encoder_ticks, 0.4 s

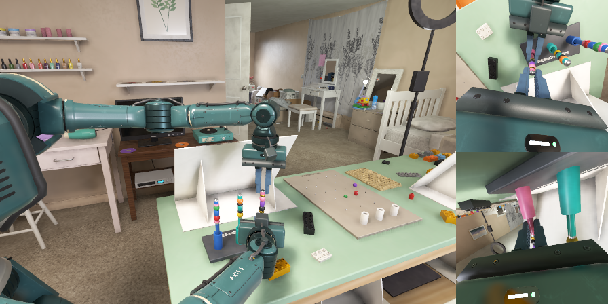R joints 53 4 -72 48 -35 24 -97, 606 135 82, 39 90 -22, -92 40 0, 10. L joints 82 16 -74 53 76 -96 97, 607 137 176, 0 -1 -100, -88 47 -1, 12. Torso joints 399. Base. Camera 359 -414 504, 24 91 -35, 96 -26 -1
2652,2097,1231,2594,1646,2318,940,10,2980,2230,1204,2655,2909,959,3155,12,399,0,0,2048

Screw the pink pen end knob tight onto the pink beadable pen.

2653,2097,1230,2594,1646,2317,942,0,2998,2229,1165,2648,2940,971,2590,0,399,0,0,2048
